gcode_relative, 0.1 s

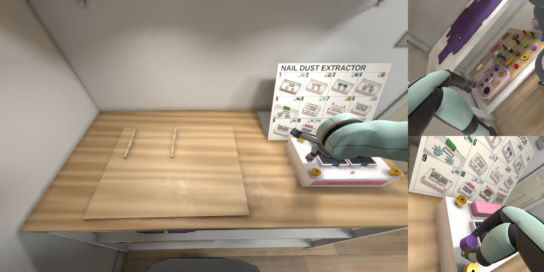R 445 -341 906, -1 1 -100, 66 -75 -1, 8, tips 13 25 104, 13 54 105, 5 37 53. L 70 331 469, 0 0 -100, -100 0 0, 81, tips 13 10 103, 18 -89 104, 3 -89 105. Base. Head 0 38. Camera 173 0 1311, 66 0 -75, 0 -100 0

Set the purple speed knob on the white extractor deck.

T1 G91 G1 X-5.7 Y-20.8 Z1.2 A0.0 B0.0 C-4.2 S0.0
